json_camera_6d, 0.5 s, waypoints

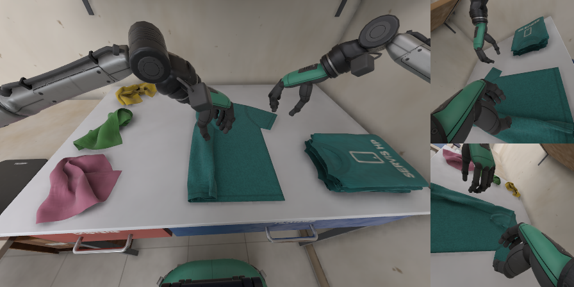R 212 -105 444, -1 67 74, -88 -37 31, 36, tips 15 22 124, 21 72 126, 4 72 125, -12 73 122, -28 75 109. L 2 -29 375, 0 67 74, -81 43 -39, 38, tips 14 -21 124, 21 -73 125, 4 -73 126, -12 -74 122, -28 -76 109. Base. Head -3 36. Camera 1213, 1 -67 -74
{"right": {"position": [0.212, -0.105, 0.444], "rotation": [-0.482, 0.647, -0.591, -0.876, -0.366, 0.314], "gripper": 0.036, "thumb": [0.015, 0.022, 0.124], "index": [0.021, 0.072, 0.126], "middle": [0.004, 0.072, 0.125], "ring": [-0.012, 0.073, 0.122], "little": [-0.028, 0.075, 0.109]}, "left": {"position": [0.002, -0.029, 0.375], "rotation": [0.580, 0.608, -0.542, -0.814, 0.429, -0.390], "gripper": 0.038, "thumb": [0.014, -0.021, 0.124], "index": [0.021, -0.073, 0.125], "middle": [0.004, -0.073, 0.126], "ring": [-0.012, -0.074, 0.122], "little": [-0.028, -0.076, 0.109]}, "base": [0.000, 0.000, 0.000], "head": [-0.052, 0.621]}

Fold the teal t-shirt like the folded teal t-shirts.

{"right": {"position": [0.236, -0.149, 0.516], "rotation": [-0.536, 0.631, -0.561, -0.844, -0.408, 0.348], "gripper": 0.036, "thumb": [0.015, 0.021, 0.124], "index": [0.021, 0.072, 0.126], "middle": [0.004, 0.072, 0.125], "ring": [-0.012, 0.073, 0.122], "little": [-0.028, 0.075, 0.109]}, "left": {"position": [0.049, 0.041, 0.346], "rotation": [0.401, 0.680, -0.613, -0.916, 0.292, -0.275], "gripper": 0.038, "thumb": [0.015, -0.021, 0.124], "index": [0.021, -0.074, 0.125], "middle": [0.004, -0.073, 0.125], "ring": [-0.012, -0.074, 0.122], "little": [-0.028, -0.075, 0.109]}, "base": [0.000, 0.000, 0.000], "head": [-0.052, 0.621]}
